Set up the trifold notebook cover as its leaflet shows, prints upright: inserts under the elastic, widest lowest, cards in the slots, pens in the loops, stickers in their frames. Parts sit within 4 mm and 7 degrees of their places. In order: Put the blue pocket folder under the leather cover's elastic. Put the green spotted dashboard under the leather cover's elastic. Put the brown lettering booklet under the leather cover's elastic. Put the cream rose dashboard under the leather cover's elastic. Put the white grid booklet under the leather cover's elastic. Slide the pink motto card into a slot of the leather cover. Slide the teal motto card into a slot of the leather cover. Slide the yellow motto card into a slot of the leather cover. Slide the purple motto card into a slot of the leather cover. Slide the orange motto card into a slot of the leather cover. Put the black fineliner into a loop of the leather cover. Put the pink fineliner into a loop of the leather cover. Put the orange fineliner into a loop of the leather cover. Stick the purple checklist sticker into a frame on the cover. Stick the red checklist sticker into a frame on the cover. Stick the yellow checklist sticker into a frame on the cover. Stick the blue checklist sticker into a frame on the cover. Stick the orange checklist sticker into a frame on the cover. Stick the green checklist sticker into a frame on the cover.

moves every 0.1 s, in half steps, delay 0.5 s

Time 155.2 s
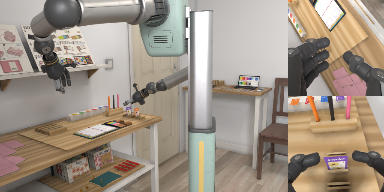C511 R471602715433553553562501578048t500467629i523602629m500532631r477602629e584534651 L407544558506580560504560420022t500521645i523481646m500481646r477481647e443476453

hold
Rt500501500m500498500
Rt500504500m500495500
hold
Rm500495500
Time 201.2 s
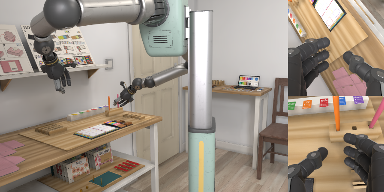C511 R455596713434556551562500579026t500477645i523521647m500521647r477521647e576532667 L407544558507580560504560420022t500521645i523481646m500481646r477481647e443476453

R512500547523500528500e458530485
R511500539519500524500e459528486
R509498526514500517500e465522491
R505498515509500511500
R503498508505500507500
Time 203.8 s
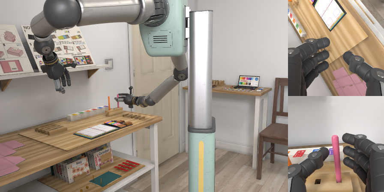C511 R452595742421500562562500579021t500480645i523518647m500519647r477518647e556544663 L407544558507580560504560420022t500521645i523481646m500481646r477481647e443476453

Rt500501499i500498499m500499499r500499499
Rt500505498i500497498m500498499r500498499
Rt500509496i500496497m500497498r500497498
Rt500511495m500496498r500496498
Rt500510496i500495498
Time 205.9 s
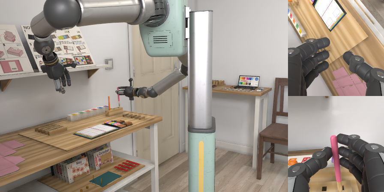C511 R454580738421509561561500579007t500486645i523510647m500511646r477511647e572534669 L407544558507580560504560420022t500521645i523481646m500481646r477481647e443476453

R477520459477498472500
R476520458477498472500
R476522461477500472500
R475524462477500472500
R476526463478500470500
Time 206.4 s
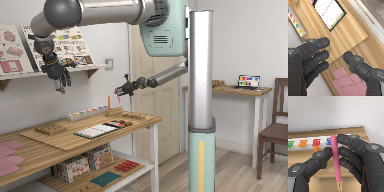C511 R451582725428540556562500579007t500486645i523510647m500511646r477511647e575529673 L407544558507580560504560420022t500521645i523481646m500481646r477481647e443476453

R478528468478500470500e434542485
R478530470475500471500e419558459
R479532469475500471500e402566439
R481536470477500469500e390562431
R480540472478500470500e380550431
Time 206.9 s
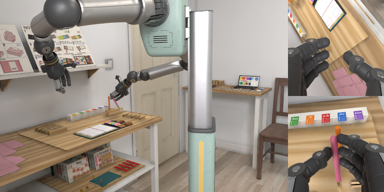C511 R445590714442568545562501579007t500486645i523510647m500511646r477511647e565532677 L407544558507580560504560420022t500521645i523481646m500481646r477481647e443476453

R480542472477500472500e378534439
R480542472475500471500e382514459
R480542475475498471500
R481540476478498473500
R486534480483500477500
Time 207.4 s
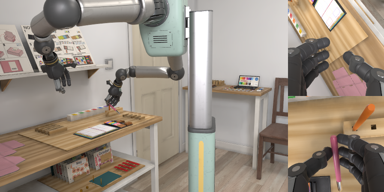C511 R439599707465589528563500578007t500486645i523510647m500511646r477511647e539547662 L407544558506580560504560420022t500521645i523481646m500481646r477481647e443476453

R491522487487500484500
R495514490492500491500
R500508494495500493500
hold
Ri500496499m500496499r500494497
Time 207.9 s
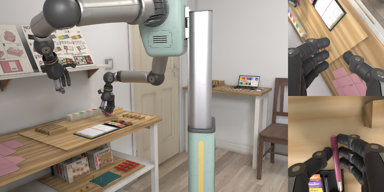C511 R434611699490599508562501578007t500486645i523510647m500511646r477511647e512547656 L406544558507580560504560420022t500521645i523481646m500481646r477481647e443476453

hold
hold
R504504501500502500500
R508510499500506500500
R510512498500506500500
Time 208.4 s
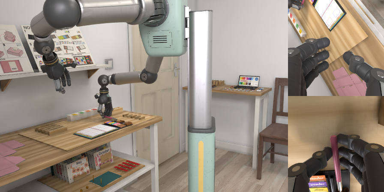C511 R433615697497600502562500578007t500486645i523510647m500511646r477511647e507545656 L407544558506580560504560420022t500521645i523481646m500481646r477481647e444476453

R510510498500504500500i500494498r500496498
R511506496
R512500492500502500500
R512498489
R513500491
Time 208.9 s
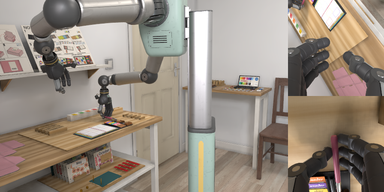C511 R433616697497600502564500577007t500486645i523511647m500511647r477510646e509546657 L407544558507580560504560420022t500521645i523481646m500481646r477481647e444476453

R516500490
R518498489
R520498486
R517498486
R512498492
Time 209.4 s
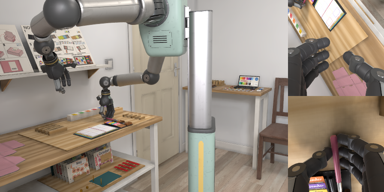C511 R436618695498600502566500575007t500486645i523510647m500511647r477511646e511547655 L407544558507580560504560420022t500521645i523481646m500481646r477481647e444476453

hold
hold
hold
Rt500505498i500498499m500498499r500498499
Rt500499500i500499500m500499500r500499500
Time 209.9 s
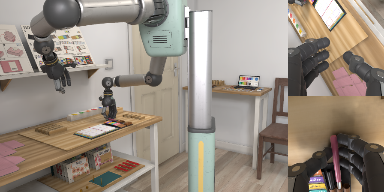C511 R440617692497600502566500575007t500486645i523510647m500511647r477511646e515549651 L407544558507580560504560420022t500521645i523481646m500481646r477481647e443476453

Ri500501500m500501500r500501500
Rm500501500
Rt500499500i500502500m500502500r500501500
Rr500502500
Rt500496500i500504500m500504500r500504500
Rm500504500
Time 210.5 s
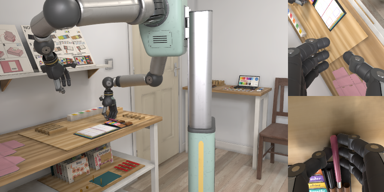C511 R440618692498600502566500575009t500485645i523510647m500511647r477512646e515549651 L407544558507580560504560420022t500521645i523481646m500481646r477481647e443476453

Rt500498500i500505500m500504500
hold
hold
hold
R497494503i500500499
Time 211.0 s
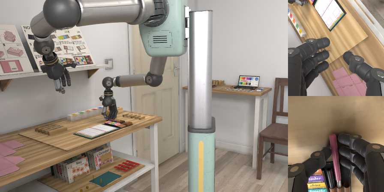C511 R440618692498600502566500575015t500482645i523514647m500515647r477515646e514549651 L407544558507580560504560420022t500521645i523481646m500481646r477481647e443476453

R491484508
R481480513
R471482515500498500500r500501500
R464486517
R454490516502496501500e465476541
R454498516503496503500
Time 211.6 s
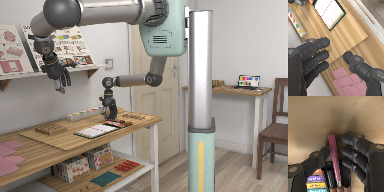C511 R440617693498600502566500575018t500481645i523517647m500517647r477516646e513549651 L407544558507580560504560420022t500521645i523481646m500481646r477481647e443476453

R461504514
R474508509500498503500
R488512505
R497512500
R503504500
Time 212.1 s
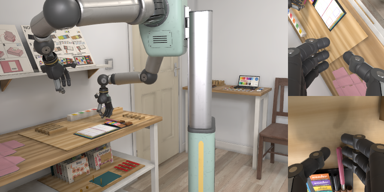C511 R429613697497600503564500577018t500481645i523517646m500517647r477517646e505544658 L407544558507580560504560420022t500521645i523481646m500481646r477481647e443476453

hold
hold
hold
R507500495
R511500491
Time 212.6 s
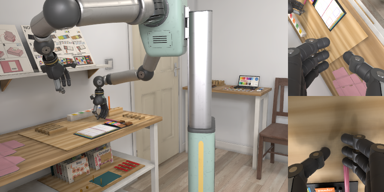C511 R424617699496600503563500578018t500481645i523517646m500517647r477517646e503542662 L407544558506580560504560420022t500521645i523481646m500481646r477481647e444476453

R515498489
R519498490
R523500486
R526498483
R530498478
R534498473
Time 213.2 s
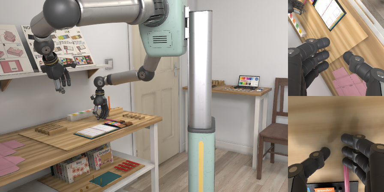C511 R426617698496600503563500578018t500481645i523517646m500517647r477517646e504543660 L407544558507580560504560420022t500521645i523481646m500481646r477481647e444476453

R535500472
R535500475
R527500481
R516500487
R509498492
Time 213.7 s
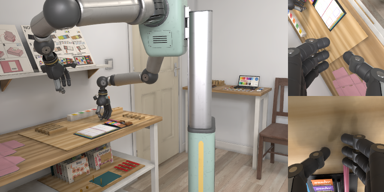C511 R432617693496600503563500578018t500481645i523517646m500517647r477517646e511547654 L407544558507580560504560420022t500521645i523481646m500481646r477481647e444476453

R510498495
hold
hold
hold
hold
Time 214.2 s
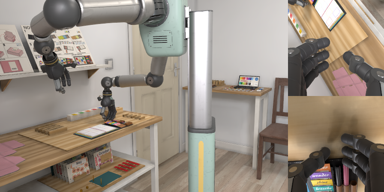C511 R439617687496600503563500578018t500481645i523517646m500517647r477517646e516550648 L407544558507580560504560420022t500521645i523481646m500481646r477481647e443476453

R499486504503500503500t500498499i500502500m500502499r500502500
R498474509508500509500t500496499i500504500m500504499r500504500
R501468511513500516500t500496500m500504500
R507468514516500519500
R513466519519500524500e581502520
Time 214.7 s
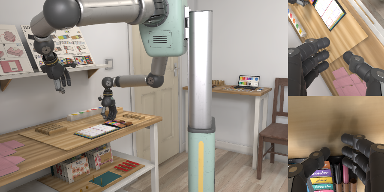C511 R439617687496600503563500578018t500481645i523517646m500517647r477517646e516550647 L407544558507580560504560420022t500521645i523481646m500481646r477481647e443476453

R516466519522500527500
R520470517523500528500
R521474516522500530500e613468558
R521476518523498531500e607456563
R520476517523498531500e592444574
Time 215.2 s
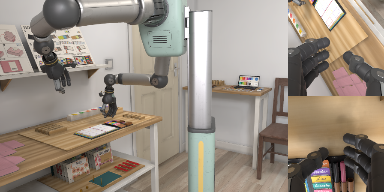C511 R439610690484598514563500578025t500478645i523521646m500521647r477521646e529552649 L407544558507580560504560420022t500521645i523481646m500481646r477481647e444476453

R518478519523500531500
R519480521523500531500
R516484524523500531500
R515484526523502531500
R513486527525502529500
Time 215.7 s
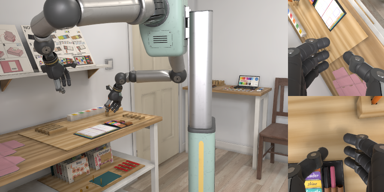C511 R443602695459585533563499578026t500478645i523521646m500521647r477521646e558542666 L407544558507580560504560420022t500521645i523481646m500481646r477481647e443476453

R510488528526502531500
R506492529525500532500
R505496531525500529500
R504496532525500529500
R500498534523500531500e476522479
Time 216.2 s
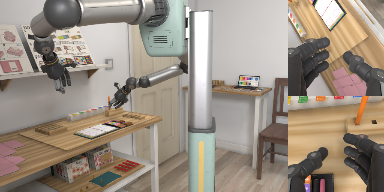C511 R447597701438562549562501578026t500478645i523521646m500521647r477521646e568534672 L407544558507580560504560420022t500521645i523481646m500481646r477481647e443476453

R498498533523500531500e467524480
R499498531523500528500
R499498526519500524500
R500498516514500517500
R501500511509500511500
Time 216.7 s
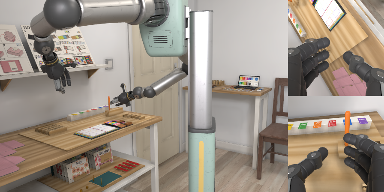C511 R448595710425529559562500579026t500478645i523521646m500521647r477521646e567538666 L407544558507580560504560420022t500521645i523481646m500481646r477481647e443476453

R502500507505500507500
hold
hold
hold
R487500512t500501500m500499500
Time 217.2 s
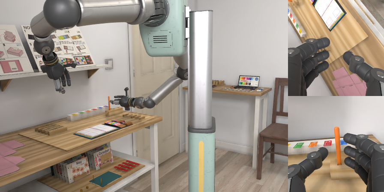C511 R447595717421502561561499579026t500478645i523521646m500521647r477521646e559543661 L407544558507580560504560420022t500521645i523481646m500481646r477481647e443476453

R472502526t500504499i500499500m500498500r500499500
R468500528t500502500
R475500520
R481500516t500504499i500498500m500498500r500498500
R487498512t500499500i500499500m500499500r500499500
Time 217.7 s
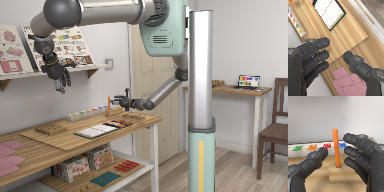C511 R446595718421500561561500579026t500478645i523521646m500521647r477521646e557544661 L407544558507580560504560420022t500521645i523481646m500481646r477481647e443476453

R493498508t500499500
Rm500501500
hold
Rt500501500i500499500m500498500r500499500
Rt500504500i500496500m500495500r500496500
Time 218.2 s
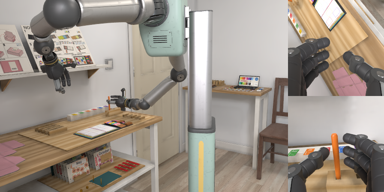C511 R439595724421500562562500579020t500481645i523519646m500519647r477520646e550545662 L407544558507580560504560420022t500521645i523481646m500481646r477481647e443476453

hold
Rt500504500i500496500m500495500r500496500
Rt500504500i500496500m500495500r500496500
Rt500504500i500496500m500495500r500496500
Rt500504500i500496500m500495500r500496500
Rt500499500i500496500m500499499r500496500
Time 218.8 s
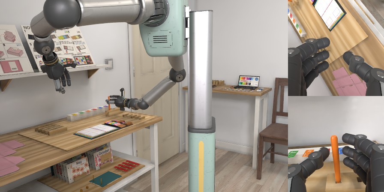C511 R438595725421500562562500579017t500481645i523517646m500516647r477517646e550545662 L407544558507580560504560420022t500521645i523481646m500481646r477481647e443476453

Rt500499500i500496500m500500499r500496500
Ri500495500r500495500
Ri500495500r500501500
Rt500503499i500500499m500499500r500499499
Rt500507498i500499499m500498500r500498499
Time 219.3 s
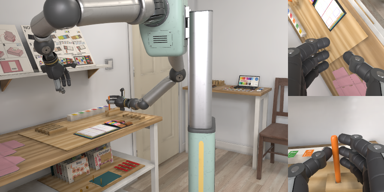C511 R438595725421500562562500579008t500485645i523512646m500511647r477512646e550545662 L407544558507580560504560420022t500521645i523481646m500481646r477481647e443476453

Rt500510496i500498498m500496498r500496498
Ri500496498r500495498
Rt500508497i500495498m500496498
Rm500496499
hold
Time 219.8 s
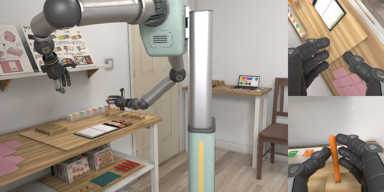C511 R438595725421500562562500579010t500484645i523509647m500511646r477511647e550545662 L407544558507580560504560420022t500521645i523481646m500481646r477481647e443476453

hold
R501482498
R501464498
R503450500e526482525
R505444497498500499500e530478529
R509448487495500493500e540474527
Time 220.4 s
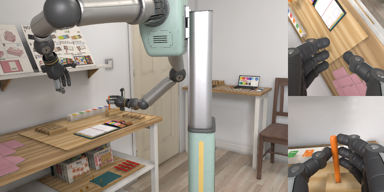C511 R438595725421500562562500579007t500486644i523510646m500510646r477510646e550545662 L407544558507580560504560420022t500521645i523481646m500481646r477481647e443476453

R514458475489500488500
R515472468484500481500
R513484469483500477500
R508498470480500475500
R505508470478500473500
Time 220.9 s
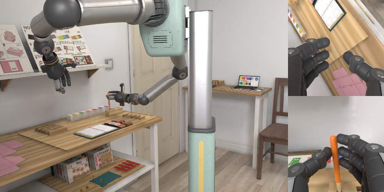C511 R438584724421501562562500579007t500486644i523510646m500510646r477510646e558540668 L407544558507580560504560420022t500521645i523481646m500481646r477481647e443476453

R501512474477500472500
R497516479477500472500e495482527
R496518480477500472500e486486528
R494520482477500472500e482490524
R493520483477500472500
